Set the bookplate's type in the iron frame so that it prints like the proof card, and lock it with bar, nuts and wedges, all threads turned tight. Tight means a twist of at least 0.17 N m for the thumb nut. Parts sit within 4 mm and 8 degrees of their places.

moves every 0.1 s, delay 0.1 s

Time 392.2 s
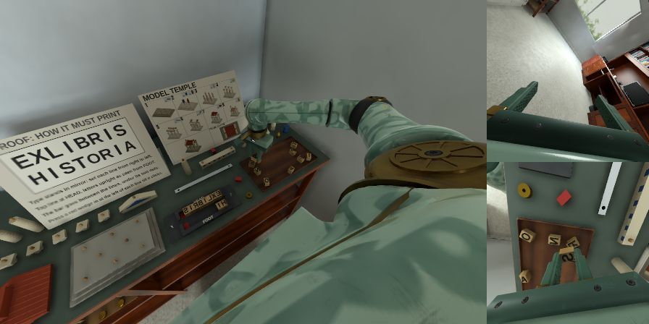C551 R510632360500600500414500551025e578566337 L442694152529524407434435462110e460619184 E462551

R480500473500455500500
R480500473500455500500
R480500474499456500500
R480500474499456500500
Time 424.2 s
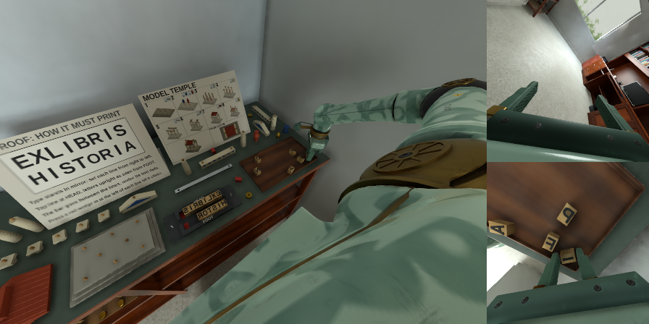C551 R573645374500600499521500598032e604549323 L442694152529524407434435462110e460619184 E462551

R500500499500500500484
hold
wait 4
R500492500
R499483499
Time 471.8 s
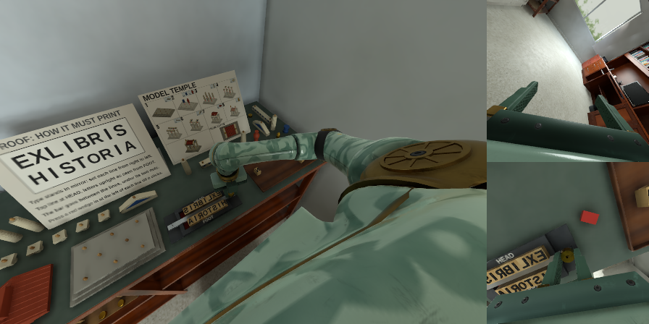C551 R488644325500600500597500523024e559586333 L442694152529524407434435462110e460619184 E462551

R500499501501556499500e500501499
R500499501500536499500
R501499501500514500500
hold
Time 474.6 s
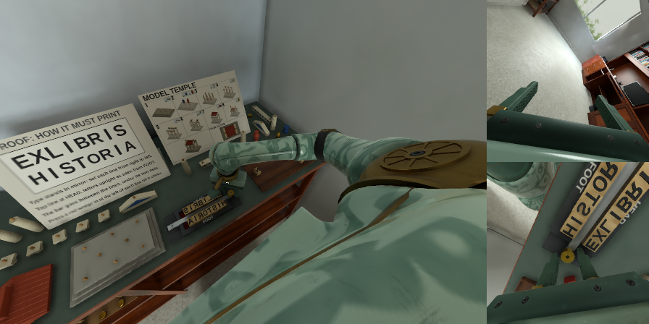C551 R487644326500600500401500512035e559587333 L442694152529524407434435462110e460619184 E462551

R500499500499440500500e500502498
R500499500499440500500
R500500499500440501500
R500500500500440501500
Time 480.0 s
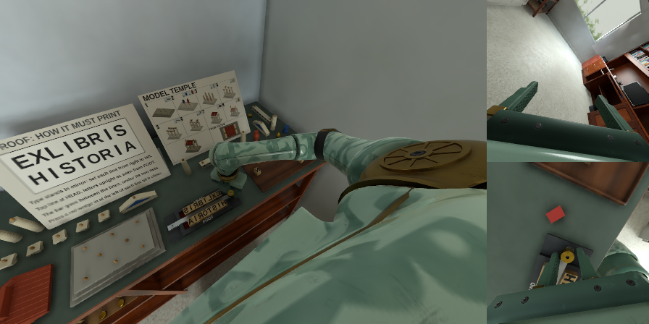C551 R488644326500600500594500466034e559586333 L442694152529524407434435462110e459619184 E462551

R500499500500443501500
R500499500500442500500e500502499
R500500499499442500500
R500500499499443500500
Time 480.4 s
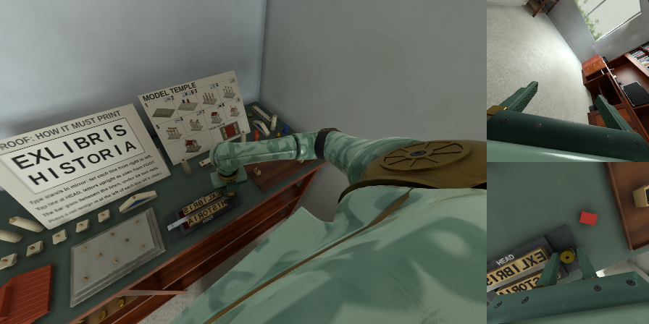C551 R487644326500600500591500541034e559586333 L442694152529524407434435462110e459619184 E462551

R500500500500443500500
R500500500500442500500
R500500500500441500500
R500499500499442501500e501502498
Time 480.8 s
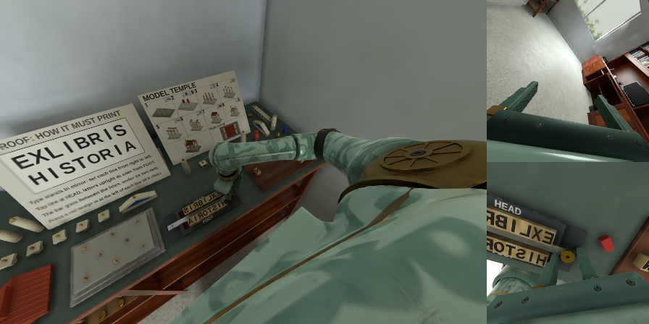C551 R487644326500600500531500595034e559586333 L442694152529524407434435462110e460619184 E462551

R500499500499442501500
R500500499500442500500
R500500500500442500500
R500500500500442500500
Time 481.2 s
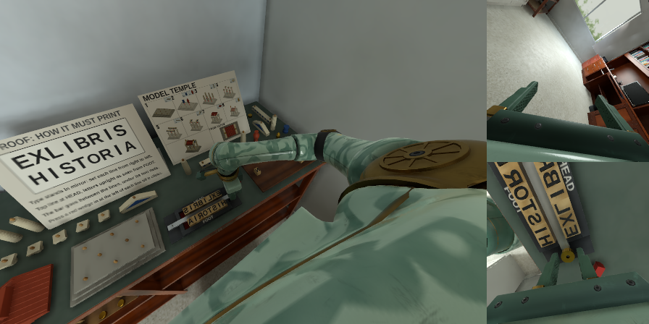C551 R487644326500600500451500587034e559587332 L442694152529524407434435462110e459619184 E462551

R500500500500442501500
R500499500499442501500
R500499500499442500500e500502499
R500500500500442500500
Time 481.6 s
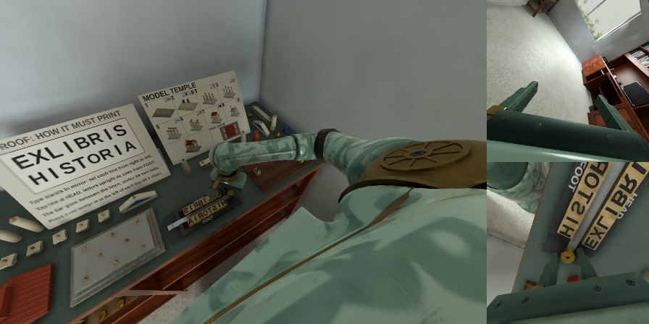C551 R487644326500600500403500522034e559586333 L442694152529524407434435462110e459619184 E462551

R500500499500442501500
R500500500500454501500
R501500500500476500500
hold
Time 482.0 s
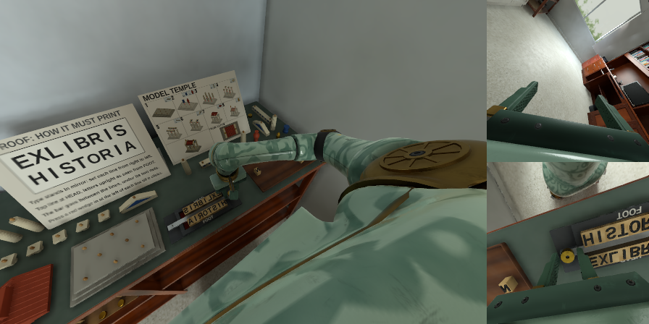C551 R487644326500600500415500447034e559587333 L442694152529524407434435462110e460619184 E462551

R500499499
hold
R500499500500501500466
hold
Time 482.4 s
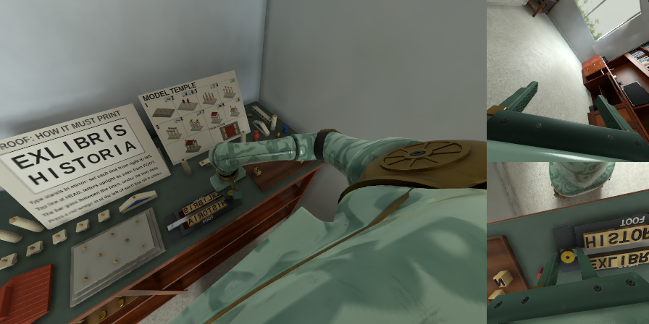C551 R487644326500600500418500443034e559587333 L442694152529524407434435462110e460619184 E462551

R499500501500500500500
hold
R499500501500512500500
R499500501500534500500
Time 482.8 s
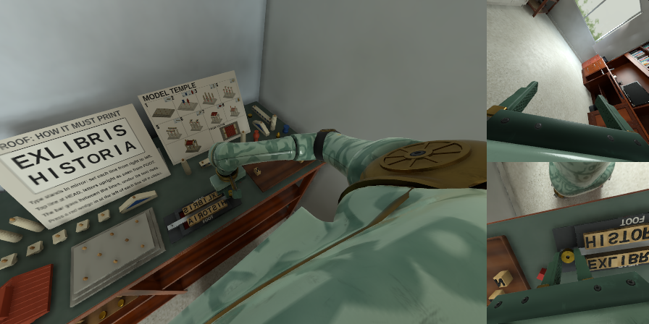C551 R487644326500600500417500444024e559587333 L442694152529524407434435462110e459619184 E462551

R500500500501550500500
R500500501501556500500e501502498
R500500501501556500500
R500500501501556499500
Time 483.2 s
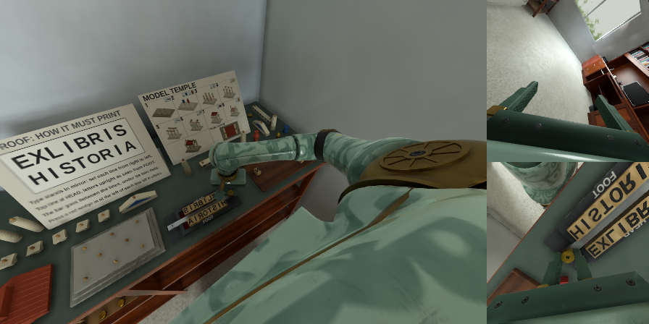C551 R487644326500600500400500510024e559587333 L442694152529524407434435462110e459620184 E462551

R500500500500557499500
R500500500500556499500
R500500500500556499500
R500500500500556499500
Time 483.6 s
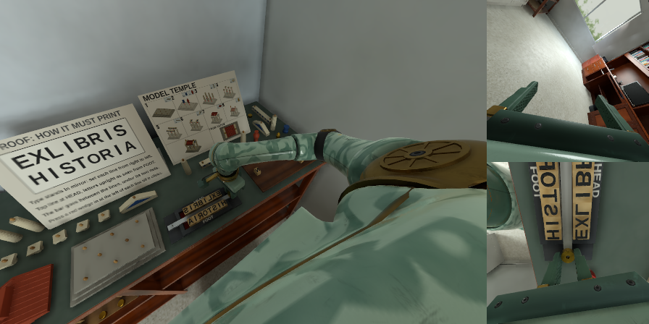C551 R487644326500600500438500579024e559587333 L442694152529524407434435462110e459619184 E462551

R500500500500557499500e500502499
R500500500500557499500
R500500500500556499500
R501500500501556500500
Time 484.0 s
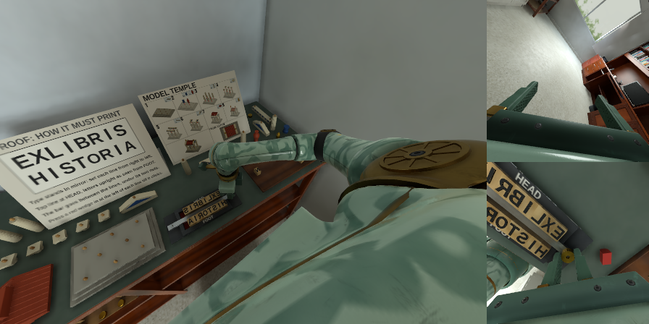C551 R487644326500600500515500599024e559587332 L442694152529524407434435462110e459619184 E462551

R501500500501556500500
R501500500501557499500
R501500500500556499500
R500500500500557500500e500502499
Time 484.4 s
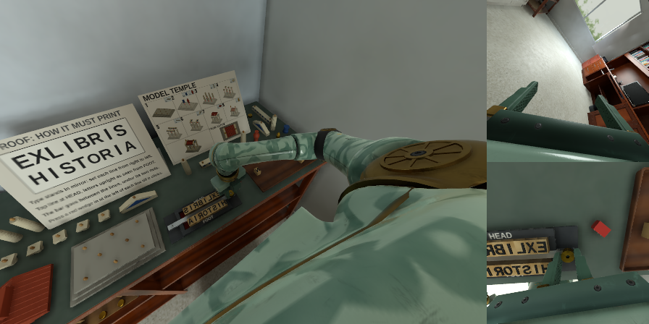C551 R487644326500600500581500558024e559586333 L442694152529524407434435462110e459619184 E462551

R500500500500546500500
R500500500500525500500
hold
hold
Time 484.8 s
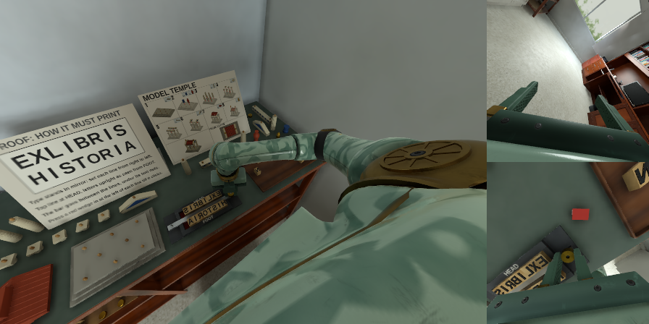C551 R487644326500600499599500511024e559587333 L442694152529524407434435462110e460619184 E462551

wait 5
R500500499500500500511
hold
hold
hold
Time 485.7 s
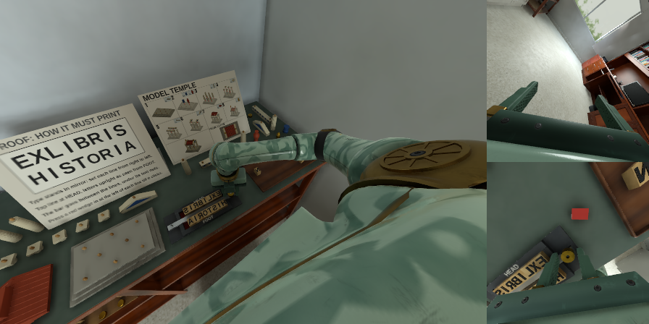C551 R487644325500600499599500511035e559587333 L442694152529524407434435462110e460619184 E462551

hold
hold
R500499500501500500466
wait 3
R500500500500511500500
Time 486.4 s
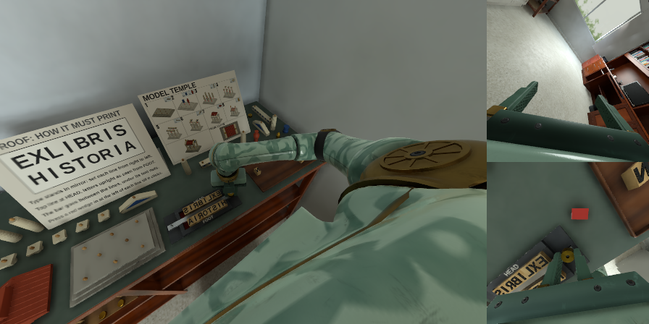C551 R487644325500600500599500511024e559587333 L442694152529524407434435462110e460619184 E462551

R500500500500532500500
R500500500500537500500
R501500500500523500500
hold
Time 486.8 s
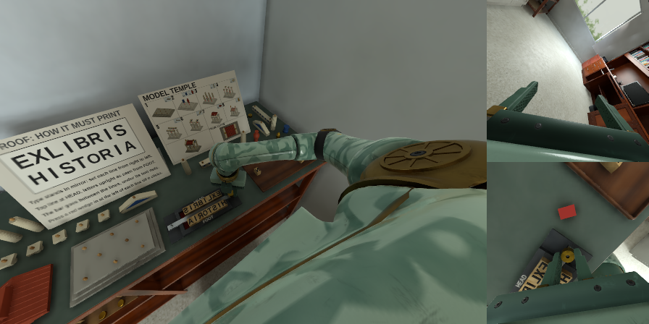C551 R487644326500600500598500479025e559586333 L442694152529524407434435462110e460619184 E462551

hold
R501499500500501499510
hold
hold
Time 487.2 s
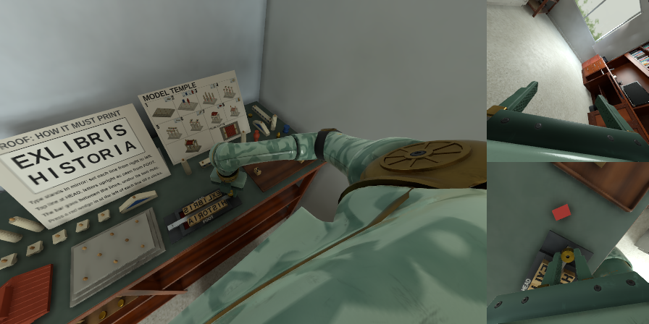C551 R487644326500600500596500473029e559586333 L442694152529524407434435462110e460619184 E462551

R500500500
hold
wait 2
R500492500
R500484500
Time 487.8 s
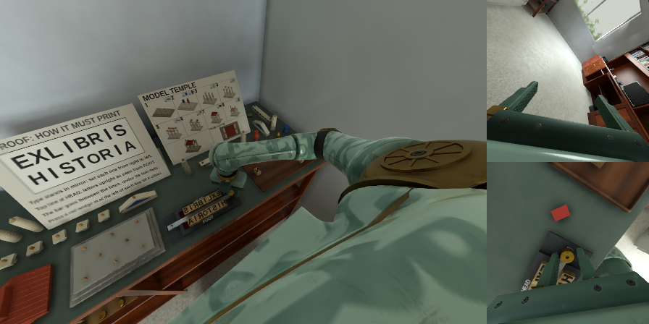C551 R488644326500600500596500472034e559586333 L442694152529524407434435462110e460619184 E462551

R500473500
R500464500
R500453501
R499445500e497471516
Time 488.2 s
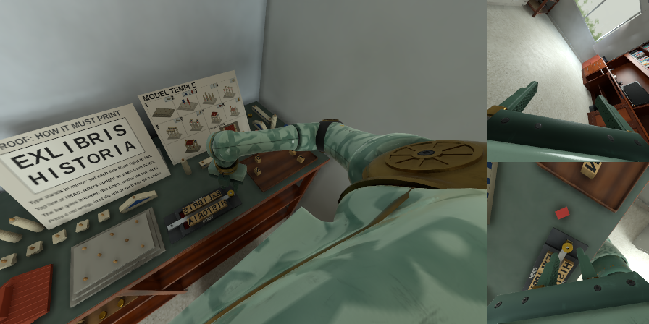C551 R487632326500600500596500472034e559581336 L442694152529524407434435462110e460619184 E462551

R500441500e494467515
R500443500e494463515
R500449501e495458515
R500459501e496458512
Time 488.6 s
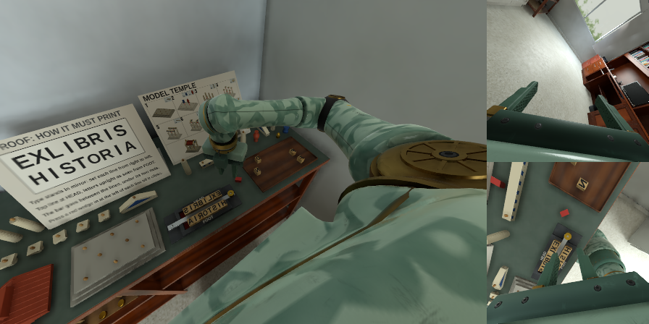C551 R487608326500600500596500472034e557568343 L442694152529524407434435462110e459619184 E462551

R500471500e498465508
R500480500e499474505
R500490500e499487502
R500496500e500495501
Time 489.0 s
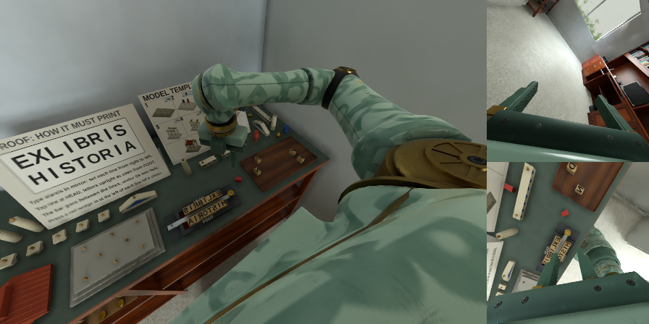C551 R487597326500600500596500472034e556553346 L442694152529524407434435462110e460619184 E462551

Re500499500
hold
hold
L500499498
L500495484497500500500
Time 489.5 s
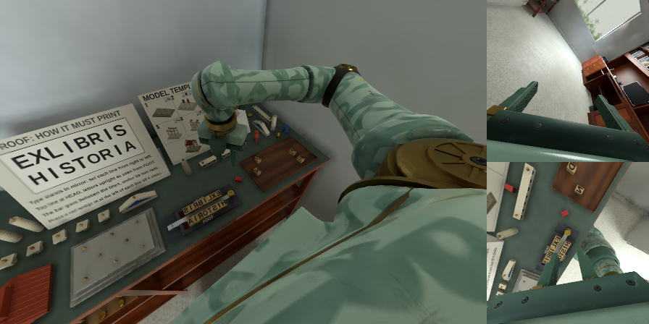C551 R487597326500600500596500472034e556552347 L442694152529524407434435462110e460619184 E462551

L501485455491500500500
L501475430487501500500
L501473432488501501500
L500482460492501501500
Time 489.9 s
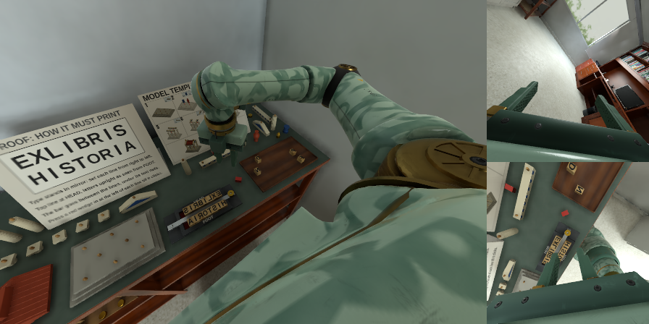C551 R487597326500600500596500472034e556552346 L443688136529514405434431470110e460618175 E462551

L500493486
hold
L500500501
hold
